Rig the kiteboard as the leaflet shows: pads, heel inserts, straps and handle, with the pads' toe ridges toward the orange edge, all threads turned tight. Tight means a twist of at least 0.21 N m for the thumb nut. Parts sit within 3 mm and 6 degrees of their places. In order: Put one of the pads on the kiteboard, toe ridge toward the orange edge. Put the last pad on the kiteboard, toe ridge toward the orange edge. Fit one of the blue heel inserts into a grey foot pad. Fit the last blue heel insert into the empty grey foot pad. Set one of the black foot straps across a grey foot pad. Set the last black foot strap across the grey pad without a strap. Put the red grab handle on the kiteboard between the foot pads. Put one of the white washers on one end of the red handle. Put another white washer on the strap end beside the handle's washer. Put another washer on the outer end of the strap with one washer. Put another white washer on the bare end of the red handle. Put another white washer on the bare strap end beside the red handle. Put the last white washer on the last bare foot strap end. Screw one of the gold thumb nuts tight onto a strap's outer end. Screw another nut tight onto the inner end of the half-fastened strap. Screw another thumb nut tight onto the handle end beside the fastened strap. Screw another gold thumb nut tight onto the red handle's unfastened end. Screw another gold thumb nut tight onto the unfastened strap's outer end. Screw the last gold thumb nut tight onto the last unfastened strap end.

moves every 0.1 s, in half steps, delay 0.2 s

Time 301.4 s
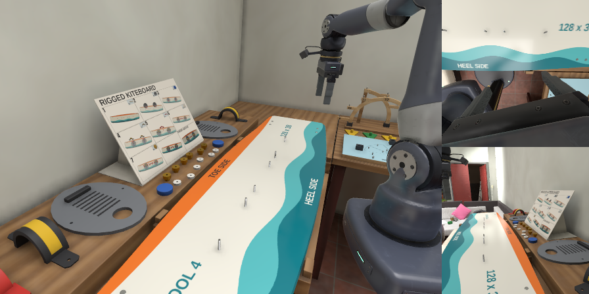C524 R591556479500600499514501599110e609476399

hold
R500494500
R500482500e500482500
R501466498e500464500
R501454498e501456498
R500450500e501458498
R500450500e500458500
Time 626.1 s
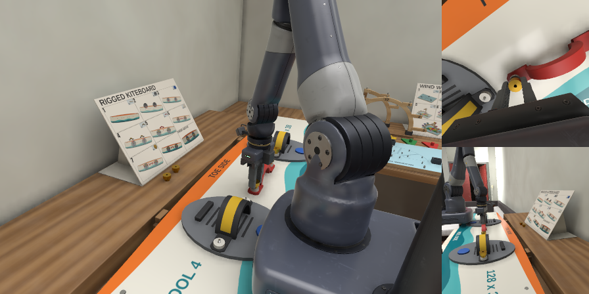C524 R529608422500600500571500570027e536468402

R502500501500616500500
R502500501500618500500
R500500500500618500500
R500500500500618500500
R500500500500618500500
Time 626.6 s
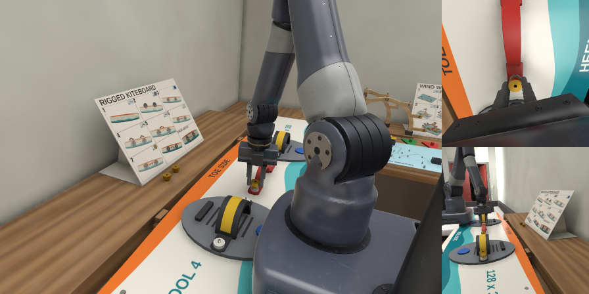C524 R529608422500600500591500459027e536468402

R500500500500616500500
R500500500500614500500
R500500500500616500500
R500500500500616500500
R500500500500618500500
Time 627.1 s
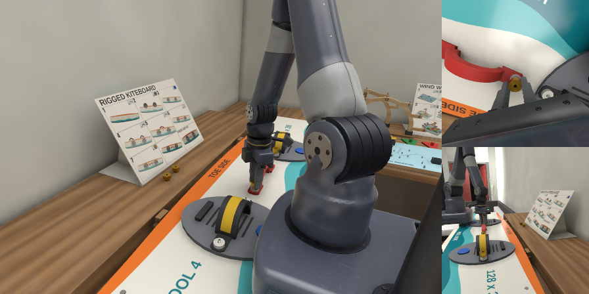C524 R529608422501600500516500401027e536468402

R500500500500616500500
R500500500500604500510
R500500500500520500500
R501500498500432500500
R501500498500390500500
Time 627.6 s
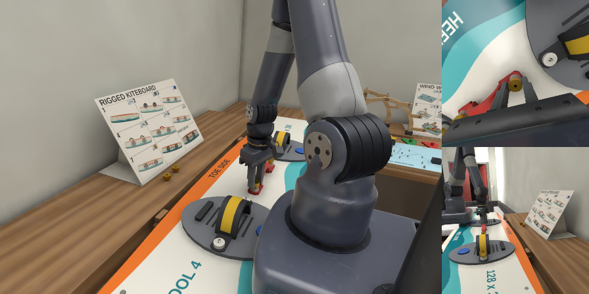C524 R529609422501600499431500427037e536468403

R502498501499384502500
R502498501499384502500
R500500500500384500500
R501500498500382500500
R500500500500384500500
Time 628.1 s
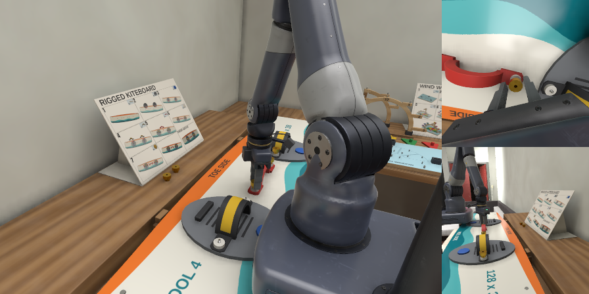C524 R529608422500600499531499405037e536468403

R500498500500382500500
R500498500500382500500
R501500498500384500500
R501500498500384500500
R500500500500384500500
